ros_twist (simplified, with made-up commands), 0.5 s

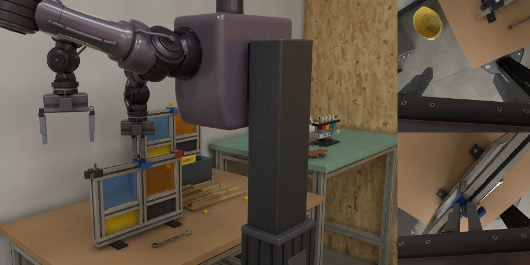R 460 1 998, 0 0 -100, -69 -72 0, 12. L 363 306 1115, 0 0 -100, -50 -87 0, 110. Base. Camera -686 856 1344, 70 -69 -19, -71 -71 -1

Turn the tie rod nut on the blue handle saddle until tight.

right_twist: {linear: {x: -0.003, y: 0.000, z: -0.001}, angular: {x: 0.01, y: 0.00, z: -2.18}}
right_gripper: {position: 0.000}
left_twist: {linear: {x: 0.000, y: 0.000, z: 0.000}, angular: {x: 0.00, y: 0.00, z: 0.00}}
left_gripper: {position: 0.110}
cmd_vel: {linear: {x: 0.000, y: 0.000}, angular: {z: 0.000}}
